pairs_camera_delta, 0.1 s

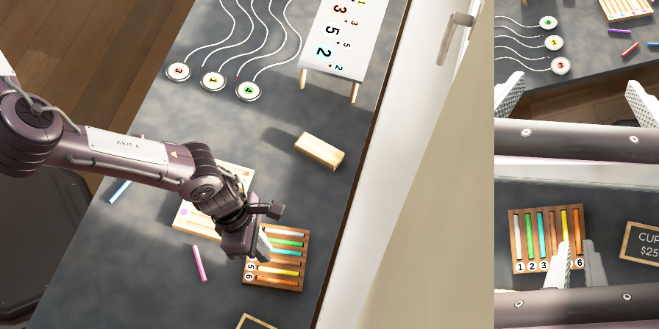R 31 160 1410, 41 56 72, -16 82 -55, 13. L -309 -411 1630, 60 75 27, -61 65 -44, 110. Camera 2135, 3 -55 -83

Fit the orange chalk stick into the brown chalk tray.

done
